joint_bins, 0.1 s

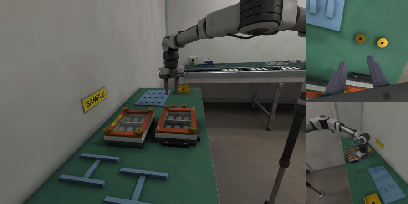R joints -23 99 102 88 -99 -78 16, 772 -190 98, 0 0 -100, -98 -18 0, 38. Torso joints 683. Base. Camera 868 574 346, 0 -93 -36, -100 2 -6

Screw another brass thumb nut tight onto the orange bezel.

132 124 132 127 132 132 113 88 128 128 128 128
